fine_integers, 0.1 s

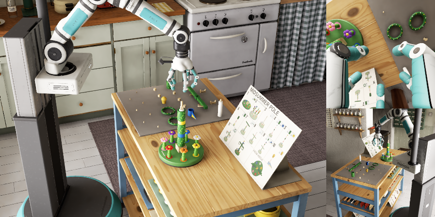R 646 -18 1062, 2 0 -100, 82 57 2, 82, tips 0 -49 146, 46 -15 146, 29 39 146, -29 39 146, -47 -15 146. Base. Camera 740 -1981 2073, -8 86 -50, 100 9 -1
64600,-1793,106224,14422,27694,196,8182,0,-4905,14645,4638,-1504,14619,2869,3938,14639,-2903,3942,14636,-4650,-1514,14634,0,0,0

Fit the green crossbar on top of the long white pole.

65527,2912,104219,13408,28097,446,8227,0,-4912,14643,4637,-1514,14623,2893,3998,14635,-2920,3949,14632,-4657,-1553,14637,-16,-10,0
